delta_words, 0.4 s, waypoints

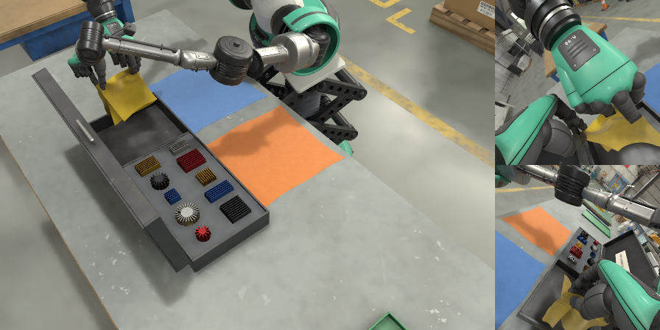R -334 800 1038, 2 100 -1, 60 -2 -80, 0, tips 14 38 124, 24 50 125, 6 53 126, -10 43 56, -22 42 51. L -413 801 977, 1 100 -1, 62 -1 -79, 0, tips 15 -34 124, 24 -49 125, 5 -48 124, -10 -43 56, -22 -42 51. Base. Camera 1003, -2 76 65, 100 2 0

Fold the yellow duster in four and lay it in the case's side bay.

R left 5 down 2 away 11t505534483i495484492m499482489r500500500l500500500 L left 5 down 1 away 11t504464483i494517492m499513492r500500500l501501500 B500500500
